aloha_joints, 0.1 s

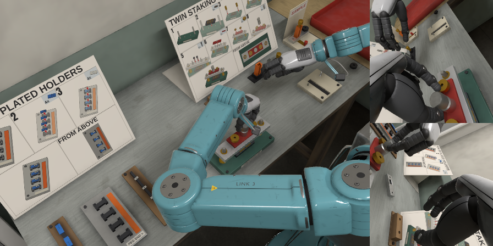R joints 66 54 -85 121 22 -27 24, 477 -89 172, 51 18 -84, 32 87 38, 33, tips 15 23 124, 24 71 125, 6 71 125. L joints 73 46 -85 113 77 -50 -9, 414 89 139, 0 0 -100, -27 96 0, 15, tips 7 -25 125, 24 -64 126, 7 -45 69. Torso joints 348. Base. Camera 29 614 1006, 46 -37 -81, -64 -77 -2
[1.280, 0.804, -1.483, 1.980, 1.346, -0.864, -0.164, 0.15, 0.007, -0.025, 0.125, 0.024, -0.064, 0.126, 0.007, -0.045, 0.069, 1.149, 0.940, -1.490, 2.114, 0.378, -0.466, 0.420, 0.35, 0.015, 0.023, 0.124, 0.024, 0.071, 0.125, 0.006, 0.071, 0.125, 0.348, 0.000, 0.000, 0.000]

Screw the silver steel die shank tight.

[1.280, 0.805, -1.483, 1.980, 1.346, -0.864, -0.164, 0.17, 0.015, -0.025, 0.125, 0.015, -0.069, 0.126, 0.007, -0.044, 0.074, 1.149, 0.940, -1.490, 2.114, 0.378, -0.466, 0.420, 0.35, 0.015, 0.023, 0.124, 0.025, 0.072, 0.125, 0.006, 0.072, 0.125, 0.348, 0.000, 0.000, 0.000]
